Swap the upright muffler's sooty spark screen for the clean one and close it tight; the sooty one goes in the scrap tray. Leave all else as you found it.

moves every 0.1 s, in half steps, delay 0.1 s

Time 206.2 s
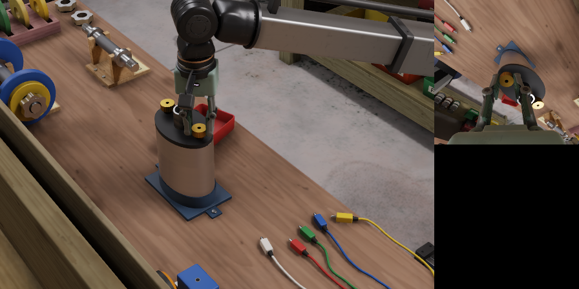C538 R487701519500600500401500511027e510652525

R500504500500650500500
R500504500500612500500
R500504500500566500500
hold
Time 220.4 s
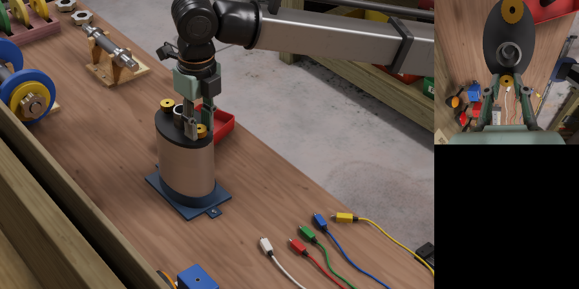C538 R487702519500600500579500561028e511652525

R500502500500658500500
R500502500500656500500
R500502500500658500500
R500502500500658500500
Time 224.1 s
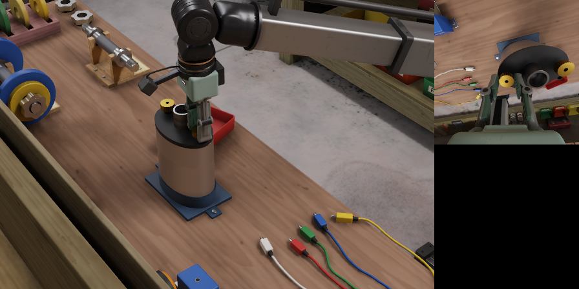C538 R487702519500600500454500589032e511652525

R500500500500358500500
R500500500500350500500
R500500500500346500500
R500500500500344500500
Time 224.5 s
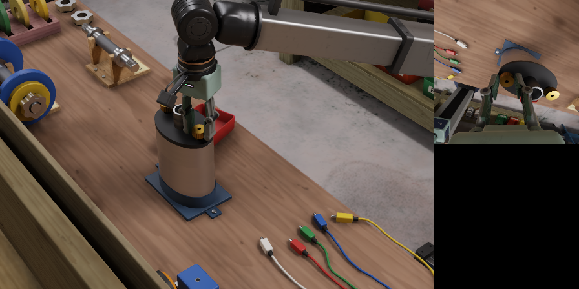C538 R487702519500600500408500540032e511652525

R500500500500344500500
R500500500500344500500
R500500500500344500500
R498500501500344500500
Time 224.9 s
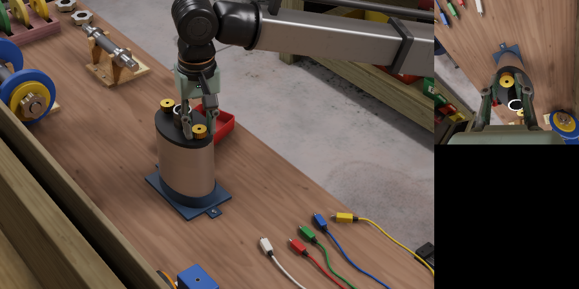C538 R487702519500600500408500460032e511652525

R498500501500344500500
R500500500500344500500
R499500498500344500500
R500500500500344500500
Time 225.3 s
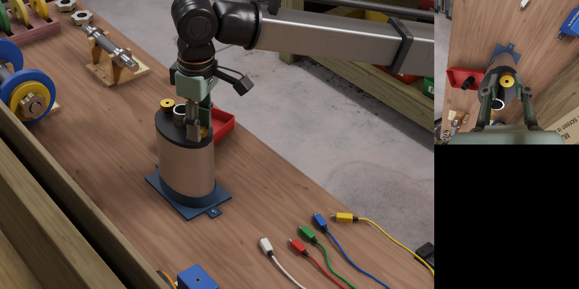C538 R487702519500600500458500409032e511652525

R500500500500344500500
R500500500500344500500
R500500500500346500500
R500500500500346500500
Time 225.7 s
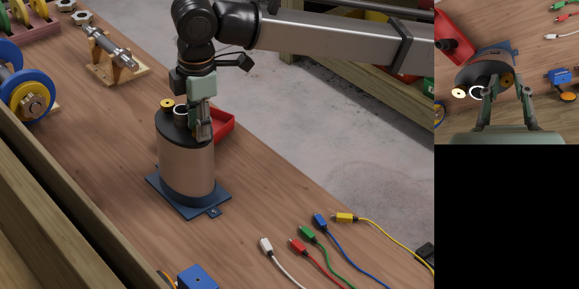C538 R487702519500600500548500412032e511652525

R500500500500344500500
R500500500500344500500
R500500500500346500500
R500500500500382500500
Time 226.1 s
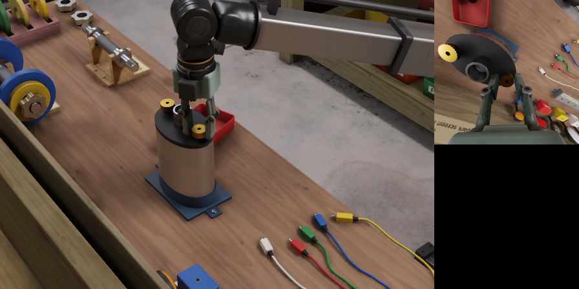C538 R487702519500600500597500476032e510652525

R500500500500426500500
hold
hold
hold
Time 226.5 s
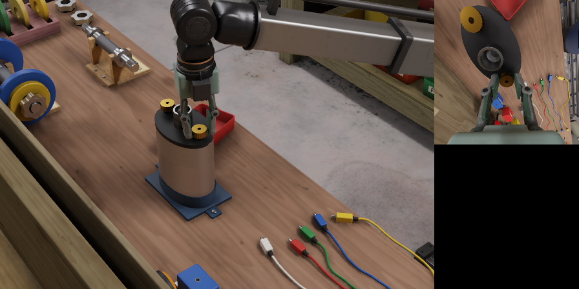C538 R487702519501600500596499526032e510652525

hold
R500500500500500500484
hold
hold
hold
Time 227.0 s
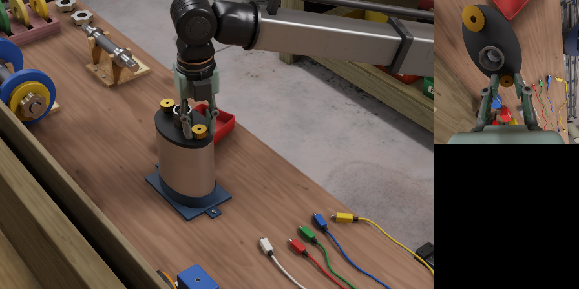C538 R487702519501600500596500528031e510652525

R500500500500504500500
R500500500500538500500
R500500500500582500500
R500500500500622500500
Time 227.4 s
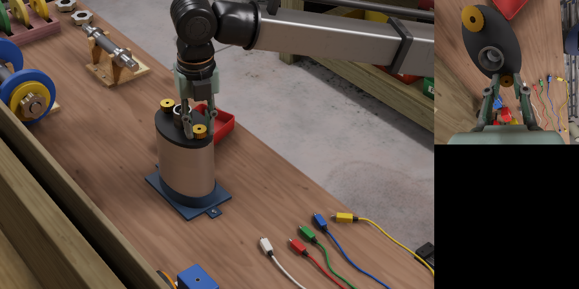C538 R487702519500600500597500524027e510652525

R500500500500644500500
R500500500500652500500
R500500500500654500500
R500500500500656500500
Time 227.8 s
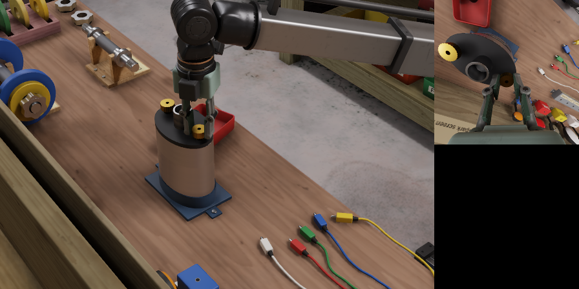C538 R487702519500600500591500458027e510652525

R500500500500656500500
R500500500500656500500
R500500500500656500500
R500500500500656500500
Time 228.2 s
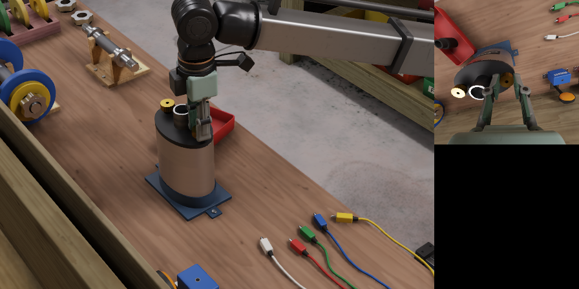C538 R487702519500600500530500405027e511652525

R500500500500656500500
R500500500500656500500
R500500500500656500500
R500500500500656500500
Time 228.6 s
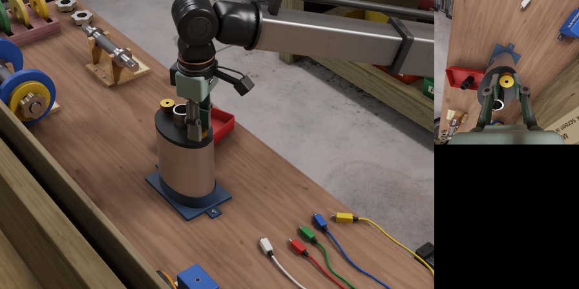C538 R487702519500600500450500413027e511652525

R500500500500656500500
R500500500500658500500
R500502500500658500500
R500502500500658500500
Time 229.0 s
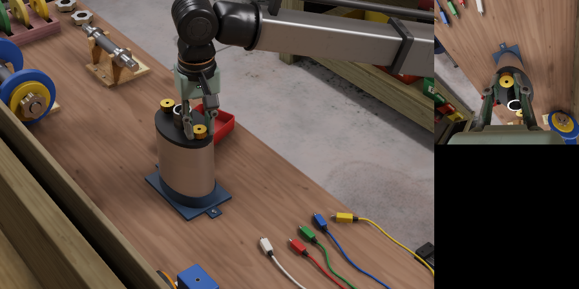C538 R487702519500600500402500478027e511652525

R500502500500654500500
R500502500500618500500
R500500500500574500500
hold
